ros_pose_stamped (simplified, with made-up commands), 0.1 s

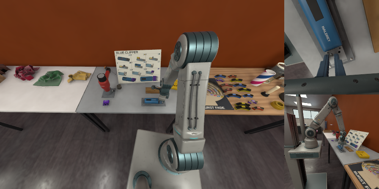R 451 71 40, 0 0 -100, 99 -17 0, 12. Base. Camera -4 162 730, 58 9 -81, 16 -99 0
pose: {position: {x: 0.4506, y: 0.0710, z: 0.0397}, orientation: {x: 0.763, y: 0.646, z: 0.000, w: 0.002}}
gripper: {position: 0.0118}
base: {forward: 0.0000, left: 0.0000, turn_left: 0.000}

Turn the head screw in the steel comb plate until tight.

pose: {position: {x: 0.4538, y: 0.0711, z: 0.0396}, orientation: {x: 0.560, y: 0.829, z: 0.001, w: 0.002}}
